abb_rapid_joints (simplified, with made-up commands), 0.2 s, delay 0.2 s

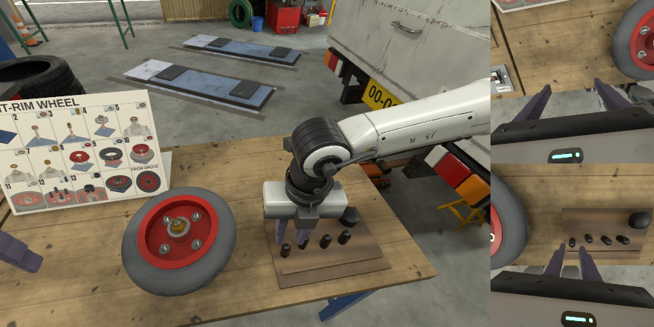R joints 100 40 -110 127 -92 75 -86, 339 -141 918, 0 0 -100, -15 -99 0, 34. L joints 115 85 -108 127 97 -95 43, 329 360 1003, 0 0 -100, 1 -100 0, 104. Torso joints 395. Base. Camera 149 -13 1365, 68 -11 -72, -16 -99 0
T_ROB_R: MoveAbsJ [99.8,40.5,-109.5,126.8,-91.9,75.1,-85.8], v10, fine, tool0;
T_ROB_R: g_MoveTo 33.8;
T_ROB_L: MoveAbsJ [115.3,84.8,-107.6,127.3,96.6,-94.6,43.0], v10, fine, tool0;
T_ROB_L: g_MoveTo 104.4;
Set_torso [395.2];
Set_base [0.0,0.0,0.0];

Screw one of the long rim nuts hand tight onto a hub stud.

T_ROB_R: MoveAbsJ [95.1,39.5,-112.3,125.3,-97.9,72.3,-84.3], v150, fine, tool0;
Set_base [0.2,0.0,0.0];
